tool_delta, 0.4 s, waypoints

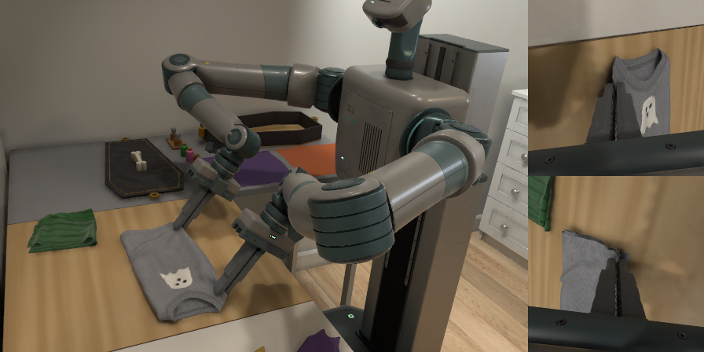R -172 641 1072, -56 79 -25, 71 61 35, 3. L -50 640 827, -57 79 -25, -70 -62 -35, 4. Base. Camera 1423, 2 42 91, 100 -6 0

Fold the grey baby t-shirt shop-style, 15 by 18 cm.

R501499497500500500517 L500500497500500500516 B500500500
